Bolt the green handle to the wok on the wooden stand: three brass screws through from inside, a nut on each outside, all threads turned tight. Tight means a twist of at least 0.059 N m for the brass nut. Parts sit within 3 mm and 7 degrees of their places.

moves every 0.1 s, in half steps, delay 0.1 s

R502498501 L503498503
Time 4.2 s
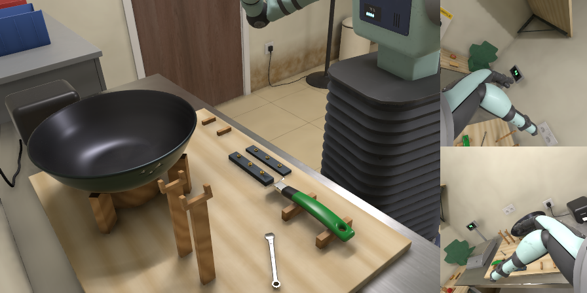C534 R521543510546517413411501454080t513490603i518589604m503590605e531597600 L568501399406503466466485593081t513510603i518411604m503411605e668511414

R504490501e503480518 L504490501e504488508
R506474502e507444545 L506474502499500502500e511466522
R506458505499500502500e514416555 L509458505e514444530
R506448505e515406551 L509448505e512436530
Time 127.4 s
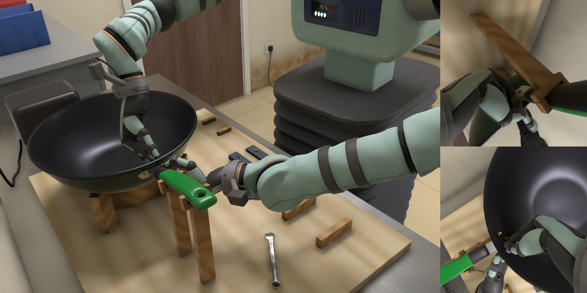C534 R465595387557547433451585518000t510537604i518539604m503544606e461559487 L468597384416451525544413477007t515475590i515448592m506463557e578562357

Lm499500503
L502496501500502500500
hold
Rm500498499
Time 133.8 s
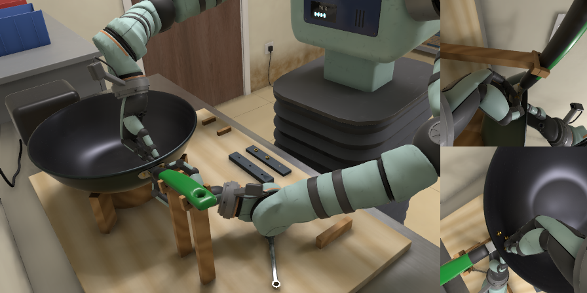C534 R465595387557547433451585518000t510537604i518540605m503543606e461559487 L468597384439433542579447531002t515472591i516452591m505463557e580582366

Rt503500500 L504496501560526448500i499496500
Rm500498499 L503496502560524445500m500500503
Rt503501500 L504494505558522441500t500499500m500500504
Rt503502499 L504494501544516453500t500499500m500500504
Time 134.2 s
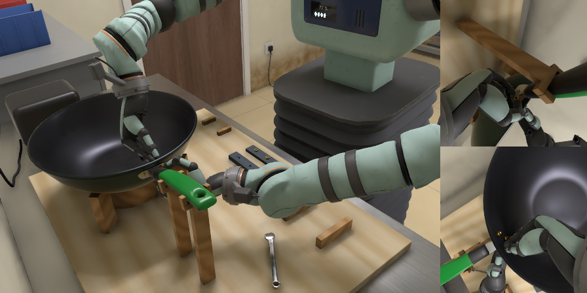C534 R465595387557547433451585518000t510536605i518540605m504544606e461559487 L468597384423443528557418491007t515474590i515448591m505463557e580570359

Ri500501500 L504494498520508477500m500500502
L502494501m500500502
Rt503504499i500499500m500497499
Rt503505499
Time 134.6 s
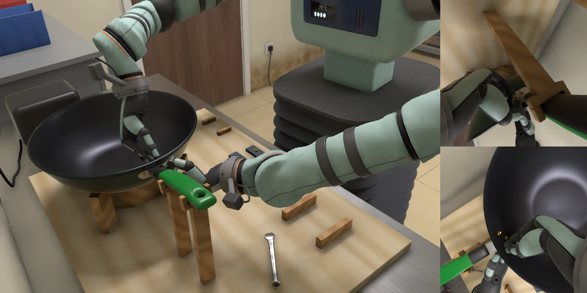C534 R465595387557547433451585518000t510536604i518540605m503543606e461559487 L468597383414456524537412470006t515473590i515447591m505463561e577557356

Lt500496500i501505500m500500501
Rt503503500 L502500504
Ri499500500m500498499 Lt500496500
Rt503502500 Lt500502500i500505500
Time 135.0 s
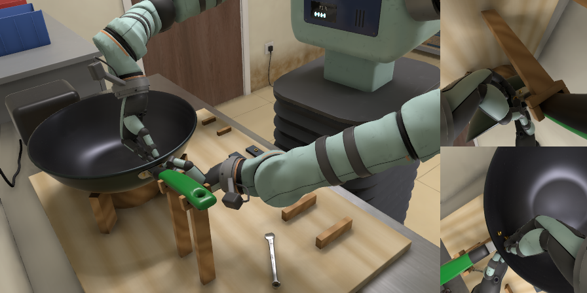C534 R465595387557547433451585518000t510537604i518541605m503543606e461559487 L468597383414456525537412470002t515471591i515450592m505464562e577557356

Rt503501500 Li500505500
hold
Ri500499500 L500496503486496515500t500498499i500501499
L499498502464486538500t500495498i500502498m500500498
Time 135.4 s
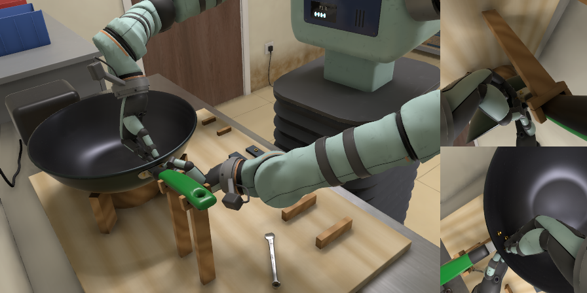C534 R465595387557547433451585518000t510537605i517542605m503543606e461559487 L468598383414456525537412470001t515473591i516455592m505464562e577558356

L500498500447480553500m500500497
L501498498441476558500t501495498i501504498
L501500498439474557500t501495498m500500497e490574546
L501498498439472554500t501494498i501505498m500500497
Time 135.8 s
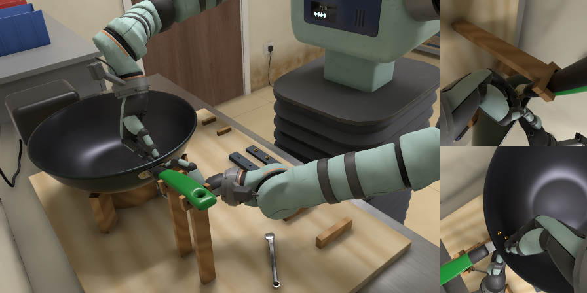C534 R465595387557547433451585518000t510537605i517542605m503543606e461559487 L468597384431437536571430513000t515471590i516454591m505463560e580580364

L500498500451478541500i501506497
L502498501478488519500t501493497m500500498
L503496502496496505500
L503494502i501506497m500500498
